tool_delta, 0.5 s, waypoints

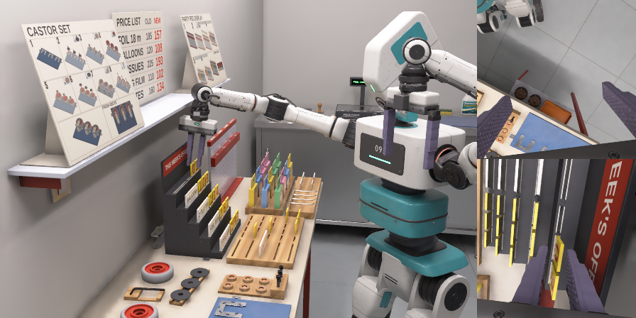R -165 546 1867, -14 99 3, -97 -14 21, 26. L 415 363 1281, 0 100 0, 45 0 -89, 128. Base. Camera 807, 0 27 96, 100 1 0

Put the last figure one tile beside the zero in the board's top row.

R500502483 L500500500 B500500500
